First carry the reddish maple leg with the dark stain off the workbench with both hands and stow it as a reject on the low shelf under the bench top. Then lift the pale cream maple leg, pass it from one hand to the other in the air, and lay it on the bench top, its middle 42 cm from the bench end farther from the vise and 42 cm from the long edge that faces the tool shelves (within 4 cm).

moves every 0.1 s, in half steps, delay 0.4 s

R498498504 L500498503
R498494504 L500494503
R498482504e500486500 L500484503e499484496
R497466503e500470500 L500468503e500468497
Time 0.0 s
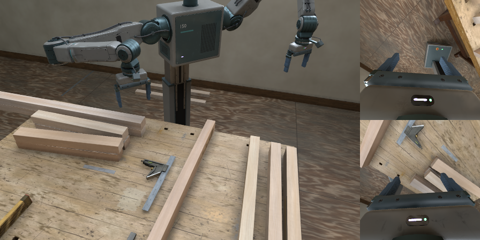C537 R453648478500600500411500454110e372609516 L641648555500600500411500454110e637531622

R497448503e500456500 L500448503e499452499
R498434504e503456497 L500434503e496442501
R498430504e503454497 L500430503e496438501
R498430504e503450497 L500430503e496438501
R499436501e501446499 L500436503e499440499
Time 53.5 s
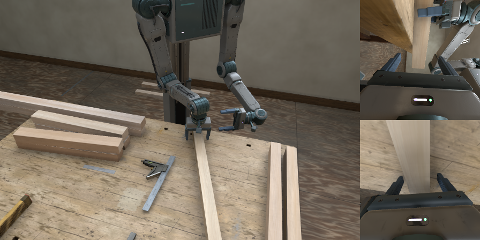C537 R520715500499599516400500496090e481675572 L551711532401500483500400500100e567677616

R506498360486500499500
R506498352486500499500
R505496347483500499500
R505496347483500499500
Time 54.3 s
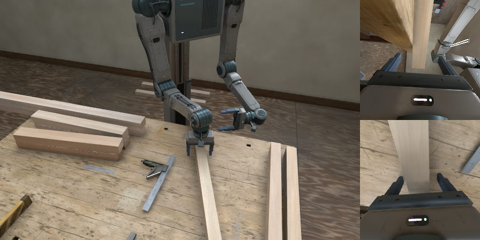C537 R521716470500600506400500496090e479673546 L551711532401500483500400500100e567677616

R506494346483500499500
R506494349483500499500
R506494354485500498500
R505494371485500498500
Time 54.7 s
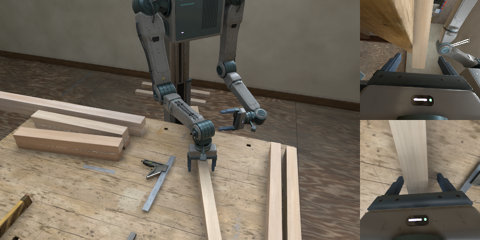C537 R522716446500600498400500496090e480667528 L550711532401500483500400500100e567677616

R504494391487500498500
R502496422490500498500
R501496448492500500500
R500496473
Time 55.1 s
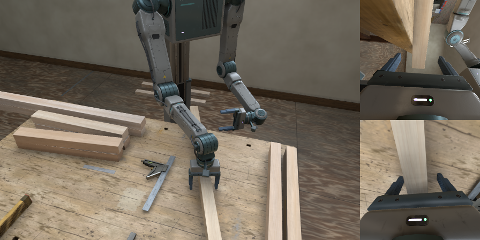C537 R523716422500599490400499496090e484656510 L550711532401500483500400500100e567677616

hold
hold
hold
hold
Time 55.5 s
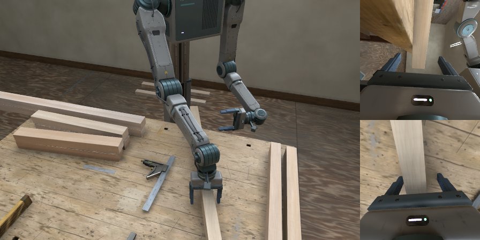C537 R523716407501599484400500496090e487644498 L550711531401500483500400500100e567677616

hold
hold
R501496504
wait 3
R503496503500500500480
R508496503500498500500
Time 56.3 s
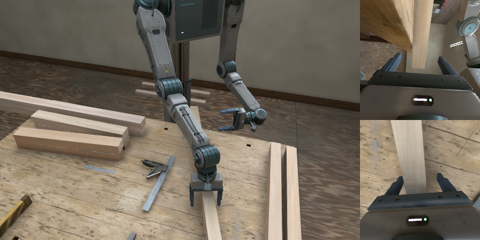C537 R523715405501598483400500496090e487643497 L550711532401500483500400500100e567677616

R511496503
R511496503500496500500
hold
hold
hold
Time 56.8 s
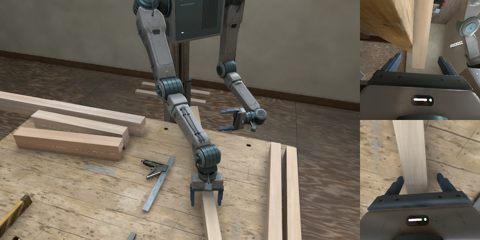C537 R524715406501599483400500496090e488643497 L550711532401500483500400500100e567677616

R500496503500500500460
R500496503500500500460
R500496503500500500460
R500496503500500500490
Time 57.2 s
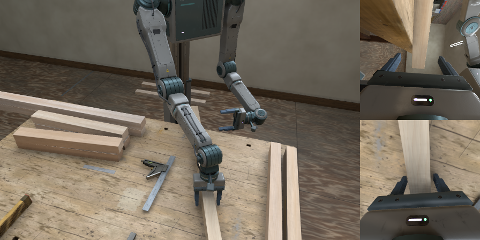C537 R525715406501599483400500494070e489642496 L550711532401500483500400500100e567677616

R501496504500500500490
R504496510500500500490
R507496523
R516496545503500500500
R526496571506500500500
R536496597511500501500
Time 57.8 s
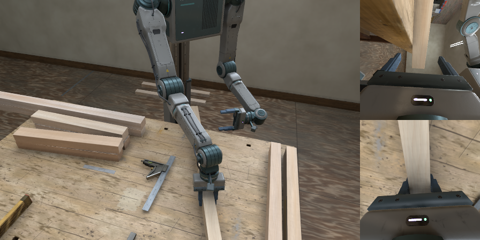C537 R525715406501599483400500494043e489642496 L550711532401500483500400500100e567677616

R541494614514502501500
R542494624517502501500
R540492625517504501500
R535492625516504499500
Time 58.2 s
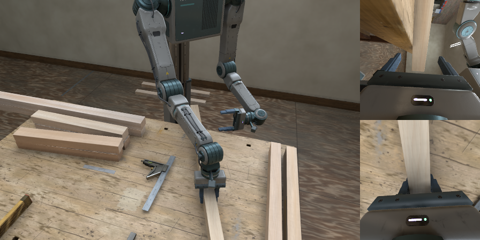C537 R527716410501599483400500494043e488647501 L550711531401500483500400500100e566677616

R532492625517504501500
R525490626517504501500
R522490629517506501500
R516490628520508501500
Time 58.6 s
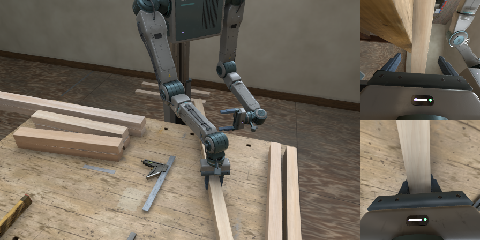C537 R533716428501599489400500494043e490656513 L550711532401500483500400500100e566677616

R511490628520508501500
R502492625520510501500
R495494623521510500500
R489494610518512500500
